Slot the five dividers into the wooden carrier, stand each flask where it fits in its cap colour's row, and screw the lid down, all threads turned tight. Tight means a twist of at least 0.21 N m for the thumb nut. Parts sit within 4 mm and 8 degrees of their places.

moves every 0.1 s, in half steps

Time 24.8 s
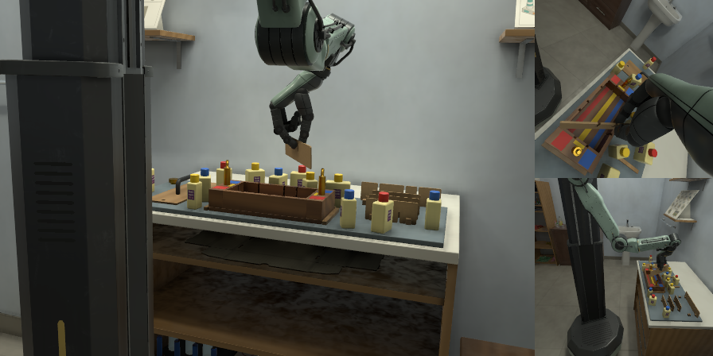C511 R517541554518598497403518518000t519543648i526559646m508552589r487549580e510486473

R456512489499442502500
R460512490498444501500
R463514491498444501500
R469516492500444500500
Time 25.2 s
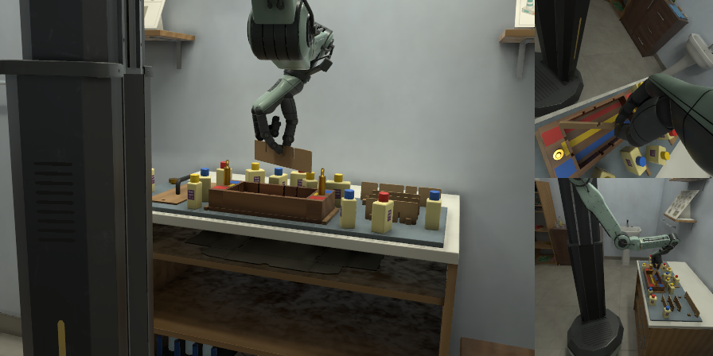C511 R508544552517598505405518475000t519543648i526559646m508552589r487549580e506484478

R475520492500444500500
R480522493498448501500
R486526495498458501500
R495530497500470500500
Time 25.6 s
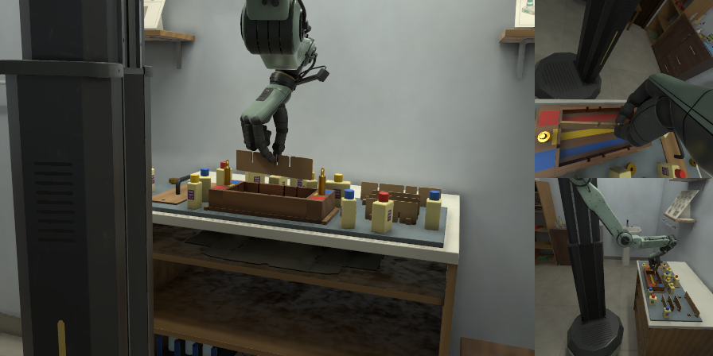C511 R504550551514598510420517442000t519543648i526559646m508552589r487549580e503482483

R500534500500484500500
R500534500
R499522498
hold
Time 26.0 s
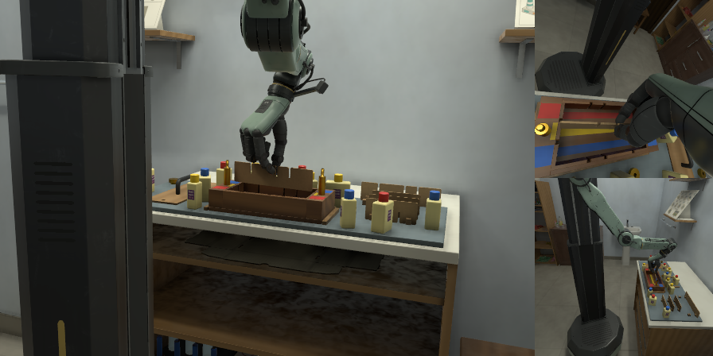C511 R504556551514599510423517439000t519543648i526559646m508552589r487549580e502480485

hold
hold
R497498482497492505500
R494498469496484507500
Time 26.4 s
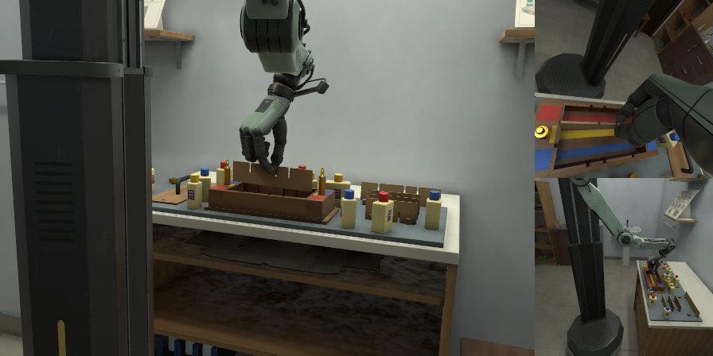C511 R503556549511599510425515435000t519543648i526559646m508552589r487549580e502481484

R496502476498490507500
R500504492499498504500
R501508498
R502510501
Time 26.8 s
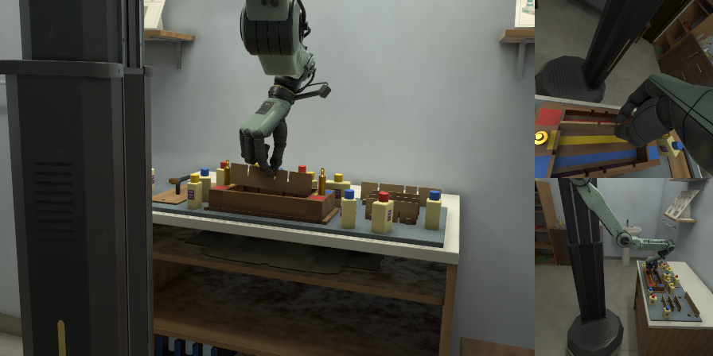C511 R503557546508599509426512433000t519543648i526559646m508552589r487549580e503482482

R504506501
R504504499
R501508498499498498500
R498512499499498496500
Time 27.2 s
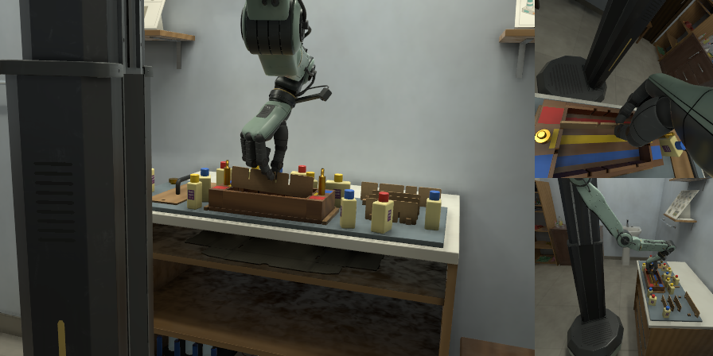C511 R504559546509599509427512433000t519543648i526559646m508552589r487549580e503482483

R496512501498500494500
R497510503
R497506503499500498500
hold
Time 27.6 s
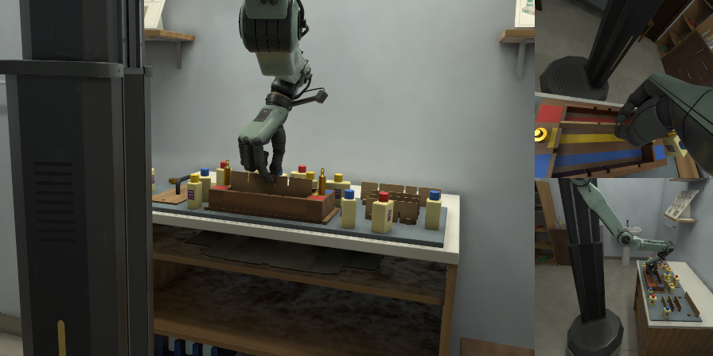C511 R503561547512599508427514433000t519543648i526559646m508552589r487549580e502481484

hold
hold
R499512498
R499526498
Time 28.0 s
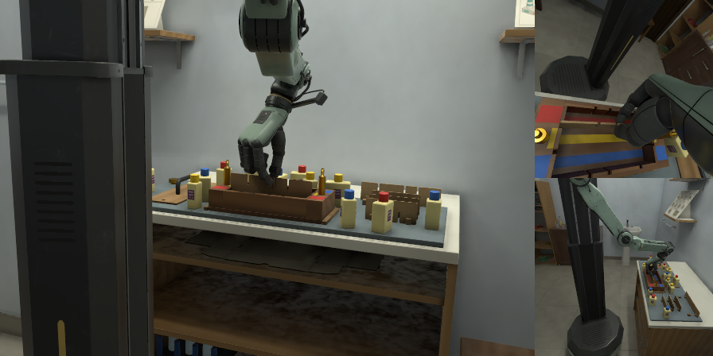C511 R503563547512599508427514433000t519543648i526559646m508552589r487549580e502481484

R500528500
R500524500
R500518500
R500514500
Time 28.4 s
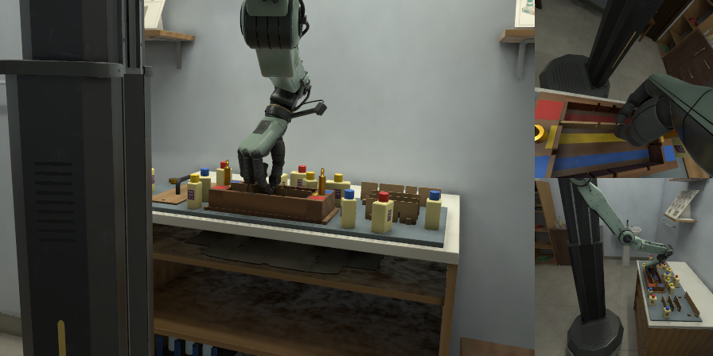C511 R503568547512599508427514433000t519543648i526559646m508552589r487549580e502479486

hold
R502502499
hold
hold
Rt500495500i500506502
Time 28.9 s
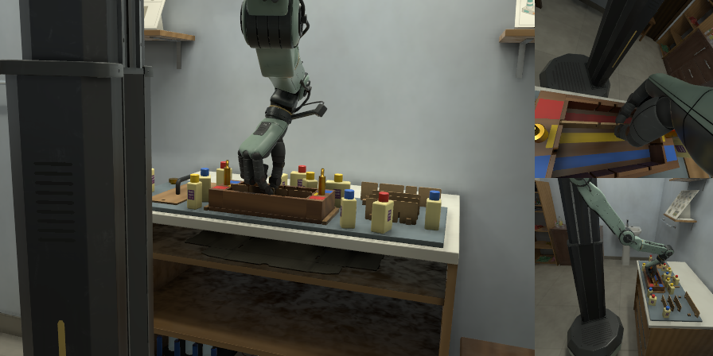C511 R503568547512599508427514433000t519543648i526559646m508552589r487549580e502479487

hold
Rt501496499
Rt500494500i500503501
Rt499492501i500500501
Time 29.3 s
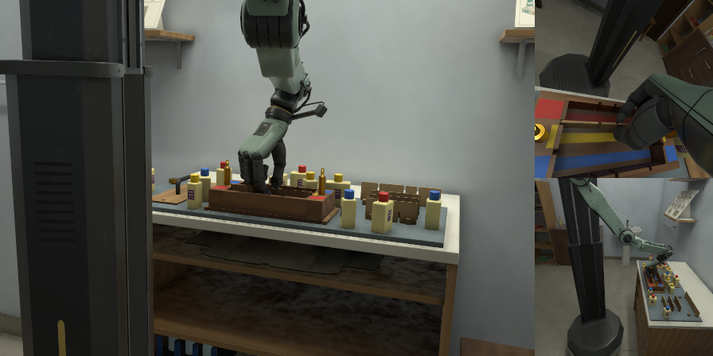C511 R503569547512599508427514433002t519538648i526565648m508552589r487549580e502479487

Rt499494501
Ri501499500
Ri501501501
hold
Ri500502501
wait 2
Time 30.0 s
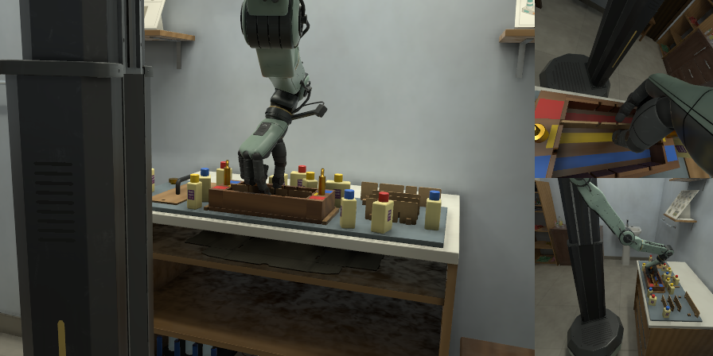C511 R503569547512599508427514433008t518532649i527566650m508552589r487549580e502479487

R502476499500502500500t501506500i494507501
R507454502500508500500t501505499i494504500
R521452509499522502500t502508499i496499499m500500498r500500498
R537460515497536503500t500504500i498502500m500500501r500499500
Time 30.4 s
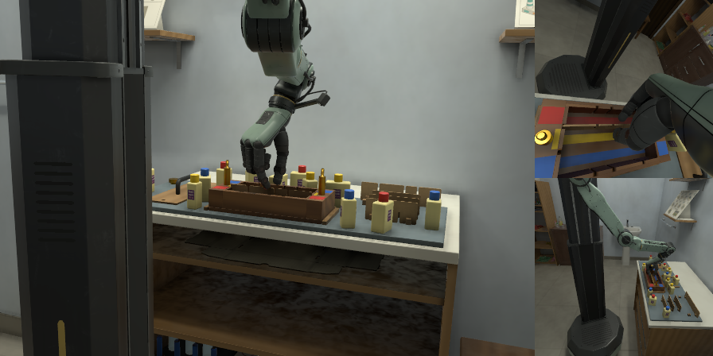C511 R505561547512599507422513439005t519537648i522570650m508552589r487549579e504481484

R549468520497546503500m500500501r500500501
R556474523499552504500r500500501
R558478522500554506500
R555482521499554504500
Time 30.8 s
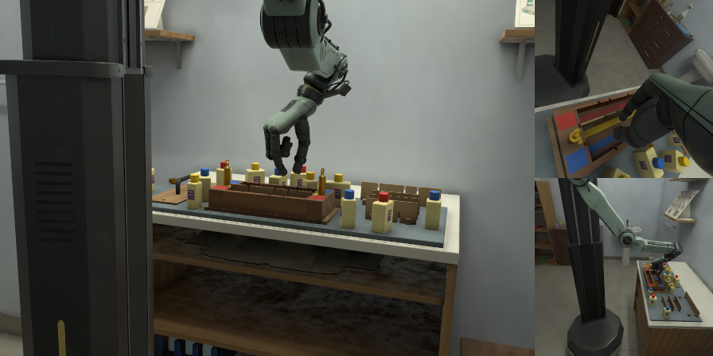C511 R517555552510600501404510473004t519539649i521573650m508552590r487548580e512479485

R555486521501554504500
R558488522501554504500
R558490522502554506500
R558490522503552505500
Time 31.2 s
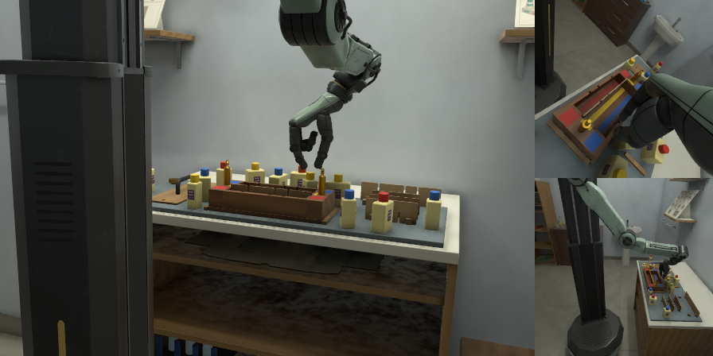C511 R529552556505600497401506515004t519539649i521573650m508552590r487548580e520478483

R557492520503552503500
R555494519503554503500
R555494519505554503500
R557496518504554501500
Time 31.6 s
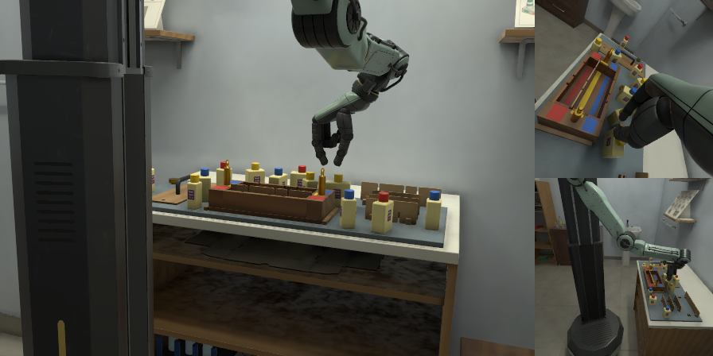C511 R542550561501600498416502554004t519539649i521573650m508552590r487548580e525479478

R555496519504554501500
R555498519505552503500
R557498520505552503500
R555500519504554501500
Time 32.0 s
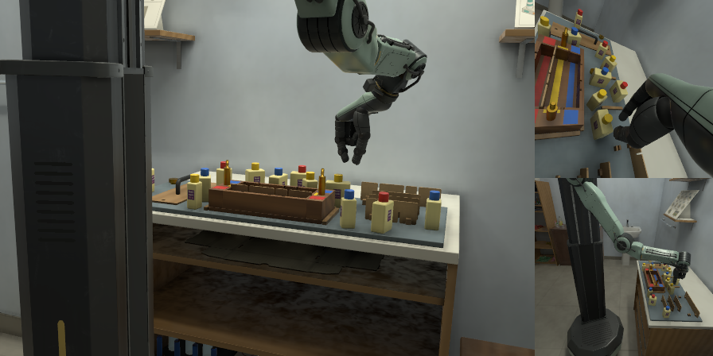C511 R554550566498600500444499583004t519539649i521573650m508552590r487548580e527481474

R555500519506554498500
R553500519506554498500
R555502519506554498500
R555504519506554498500
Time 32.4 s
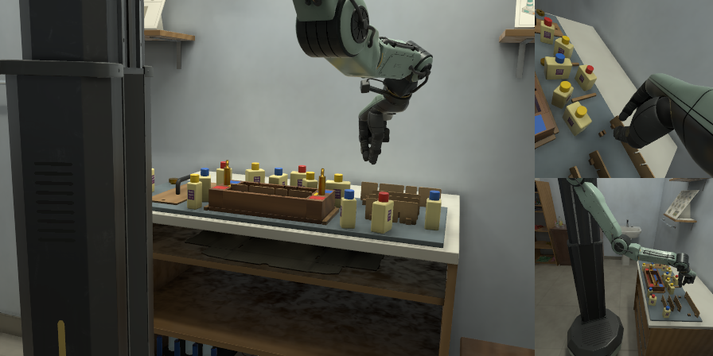C511 R567550570498600504483495599004t519539649i521573650m508552590r487548580e527483471

R553504519505554497500
R553506519505554497500
R551506520505552497500
R548508518505550495500
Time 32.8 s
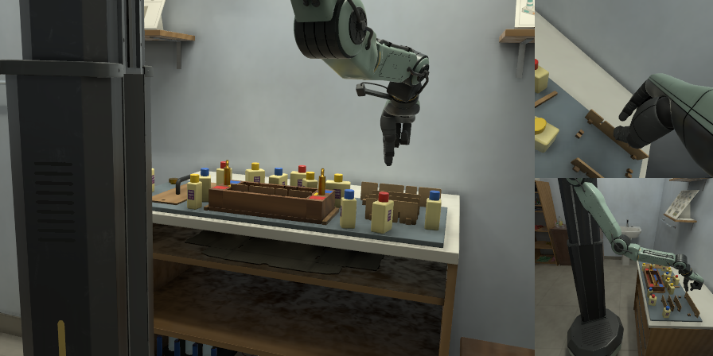C511 R579551575500600508525492597004t519539649i521573650m508552590r487548580e526483471

R541510516505544495500
R533514514503534495500
R521518509501524496500
R512522505501514496500
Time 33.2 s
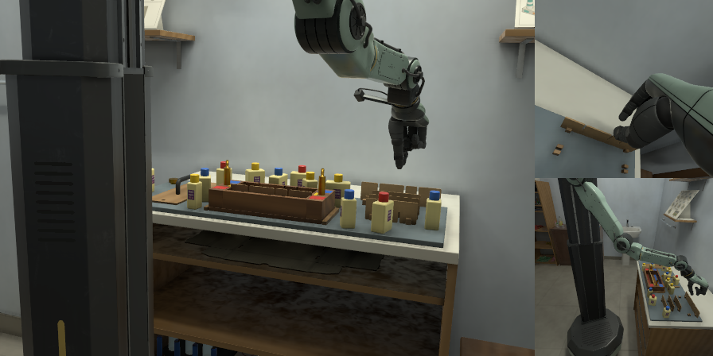C511 R587554578505599510550489586004t519539649i521573650m508552590r487548580e526481474

R502516501
hold
hold
R500500500
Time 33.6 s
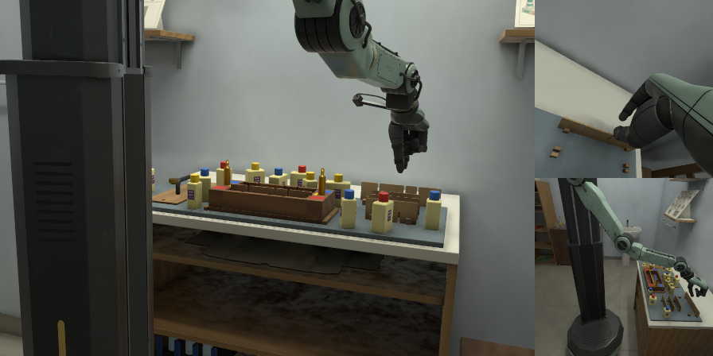C511 R588556578506599510552488585004t519539649i521573650m508552590r487548580e526480475

hold
R500502500
R500510500e500510500
R500522500e500524500
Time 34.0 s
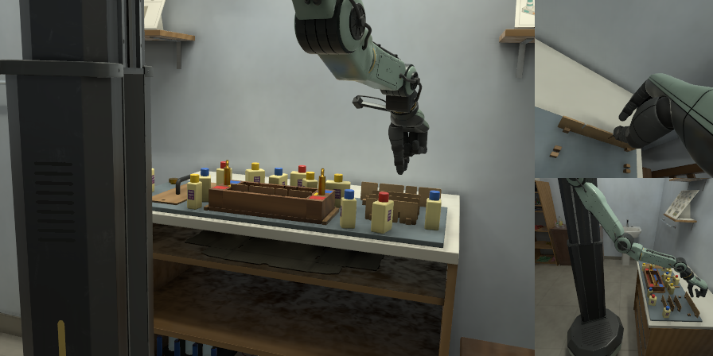C511 R588557578506599510552488585004t519539649i521573650m508552590r487548580e526481475

R499530498e500532500
R500526500e500528500
R500512500
hold
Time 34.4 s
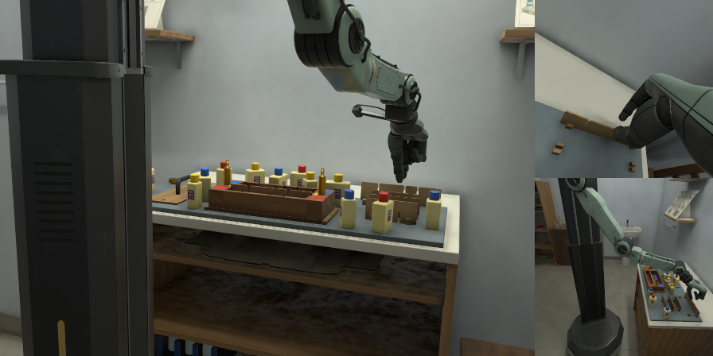C511 R588562578506599510552488585004t519539649i521573650m508552590r487548580e526487475

hold
hold
hold
R500512500
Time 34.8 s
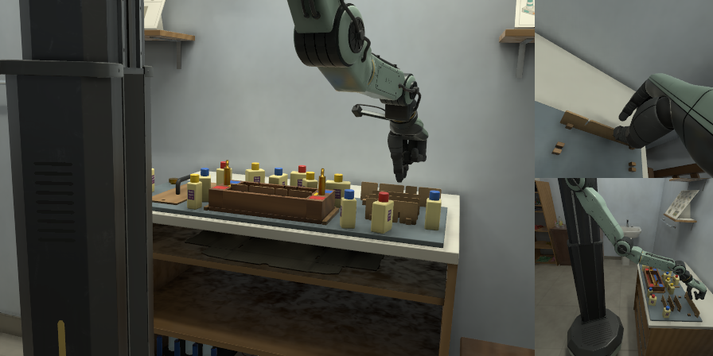C511 R588562578506599510552488585004t519539649i521573650m508552590r487548580e526486475

R500524500
R500530500
R500530500
R499526498
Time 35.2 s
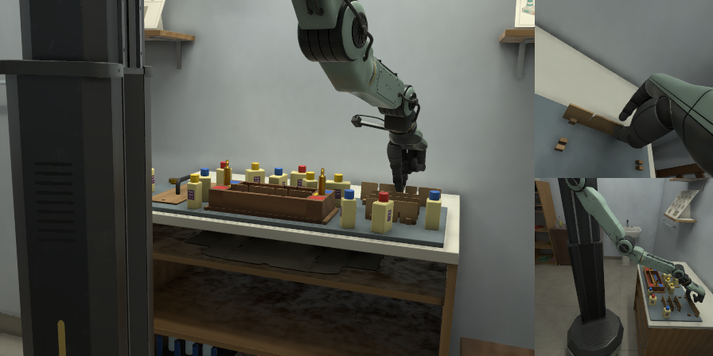C511 R588569578506599510552489585004t519539649i521573650m508552590r487548580e528484477

R500518500
R500508500
hold
hold
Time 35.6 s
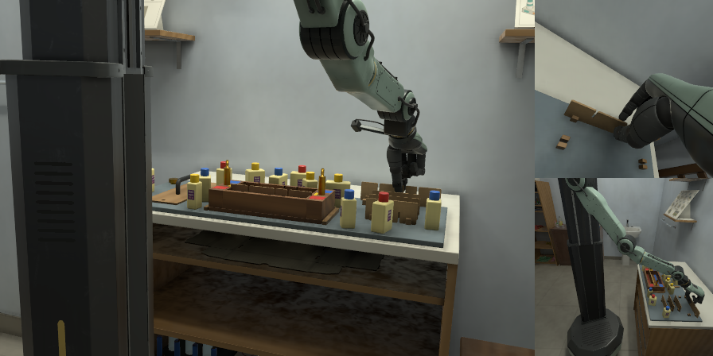C511 R588570578506599510552488585004t519539649i521573650m508552590r487548580e528483478

hold
Rt500502500i500498500
Rt501505500i501495500
hold
Rt500505500i501495500
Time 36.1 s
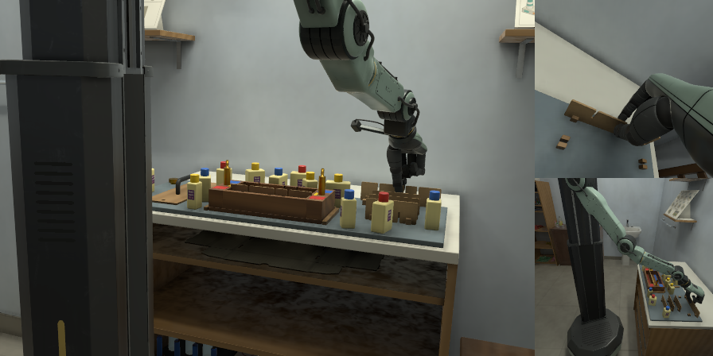C511 R588570578506599510552488585000t520544649i522568650m508552590r487548580e528483478

Rt500504500i501495500
Rt499504500i500495500
R500496500t500505500i500496500
R500474500t500503499i500496499m500500499
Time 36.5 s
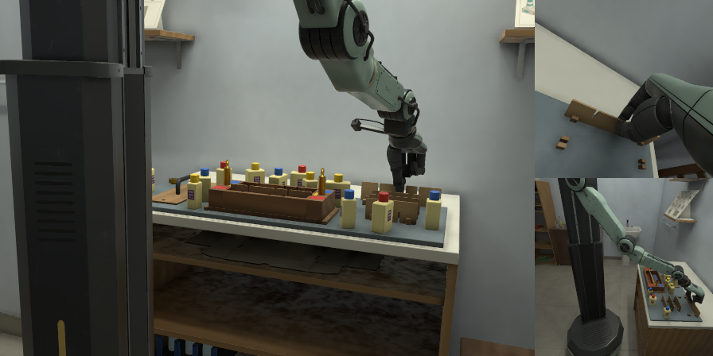C511 R588569578506599510552488585000t519546649i522565651m508552590r487548580e528483478

R498452501t501508497i501492497m500500497r500500497
R484440496t502512495i503487495m500499496r500500496
R471440491t502513495i502488495m500500496
R457444487t501513495i502487495m500500496r500500496
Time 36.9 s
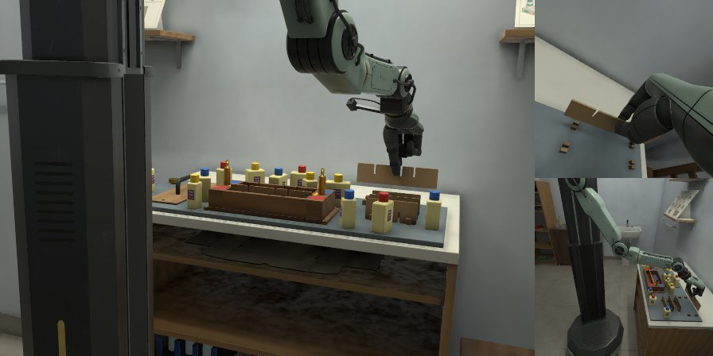C511 R583556577507599510552488585000t520547648i523564650m508552586r487548576e523489472

R435454482t501513496m500500496
R417464476m500500496r500500497
R402470472m500500496r500501497
R387474470
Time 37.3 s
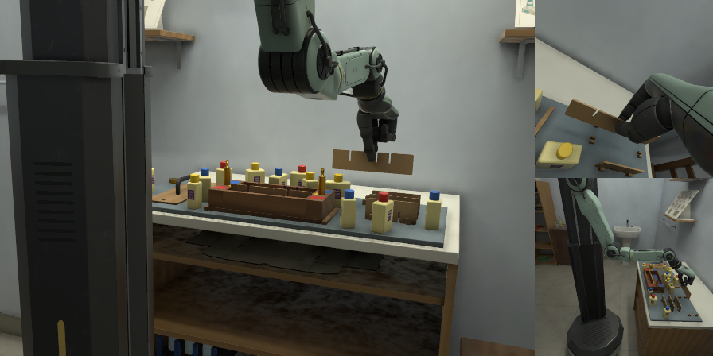C511 R564548571507599510552488585000t519547648i522564650m508552580r487549572e512497462

R379482466m500500496r500501497
R377488466
R377496466m500501497r500501497
R377502466499500502500
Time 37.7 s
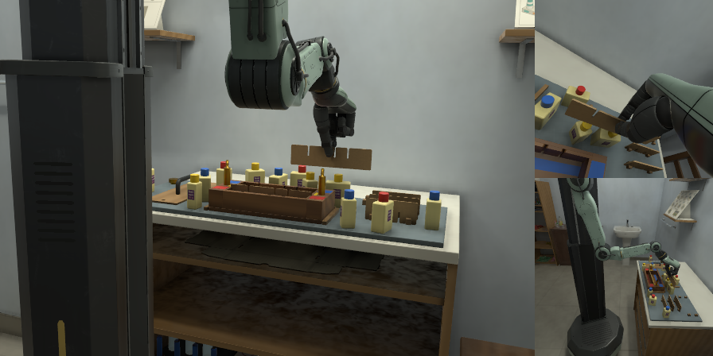C511 R537546564507599510552487585000t519547648i522564650m508553577r487550569e499503449

R379508466
R384516469t502513496m500501499r500501499
R400524473
R420532478
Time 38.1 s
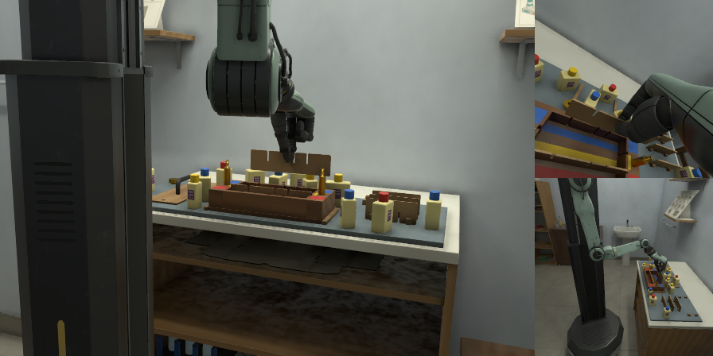C511 R513549557507599510552488584000t519548649i522564650m508554576r487551567e493505438

R448536485
R473536493
R487524497
hold
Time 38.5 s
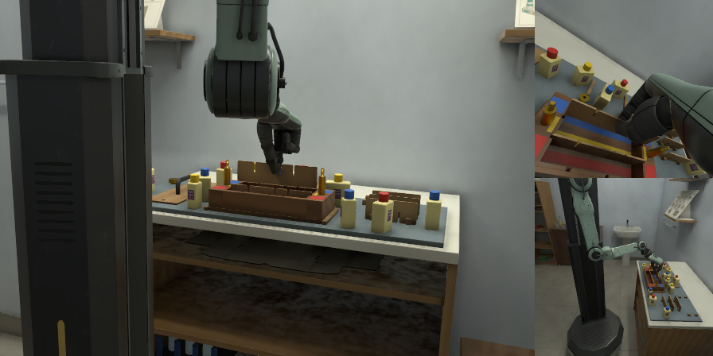C511 R507555555506599510552488585000t519548649i522564650m508554576r487551567e492506436

hold
hold
R498502501499500496500
R498504499500498492500
R498508499500498494500
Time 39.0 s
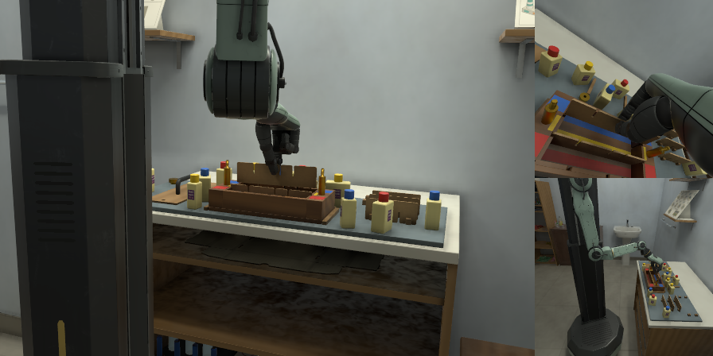C511 R507556555509599510551487585000t519548649i522564650m508554576r487551567e492506435

R498510501
R496506501
R496506501
R498508501501500502500
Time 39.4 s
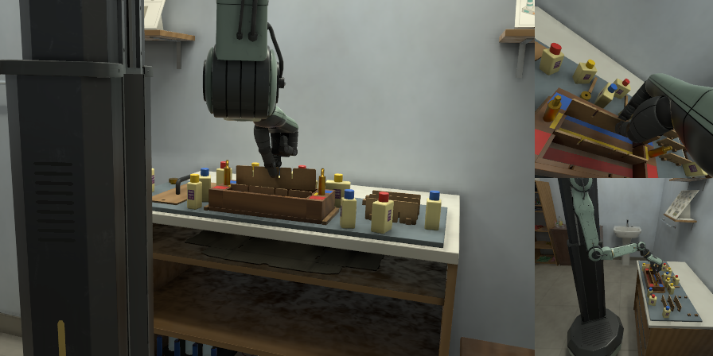C511 R507558555510599510551486585000t519548649i522564650m508554576r487551567e492506435

R502510499501500504500
R503512497502500506500
R503512497
R504506499501500502500
